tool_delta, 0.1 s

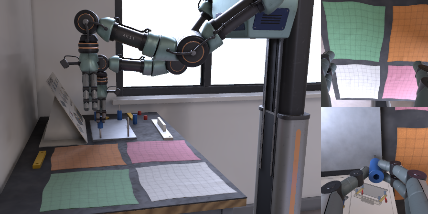R -253 328 1398, -2 100 -2, 21 -2 -98, 13, tips 0 -15 145, 12 14 146, -12 16 147. L -213 185 1014, 0 100 0, -21 0 98, 126, tips 0 75 145, 12 -74 147, -12 -74 147. Base. Camera 426, 0 19 98, 100 -1 0

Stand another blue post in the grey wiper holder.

R501501505500500500487t500515494i500489496m500487495 L500500500 B500500500
